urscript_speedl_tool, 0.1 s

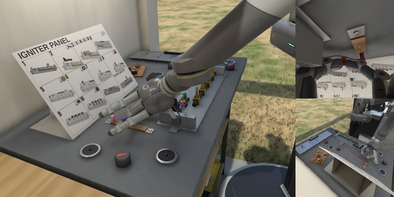R -62 399 675, -56 69 46, -72 -13 -68, 4, tips 0 -16 159, 30 124 158, 0 11 161, -30 125 156. Base. Camera 428, -3 46 89, 100 8 0

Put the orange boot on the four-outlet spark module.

speedl(in_tool([0.000, 0.000, 0.000, 0.00, 0.00, 0.00]), a=5)
rq_move(255)
set_thumb([0.000, 0.000, 0.000])
set_index([0.000, 0.000, 0.000])
set_middle([0.000, 0.000, 0.000])
set_ring([0.000, 0.000, 0.000])
set_base([0.000, 0.000, 0.00])
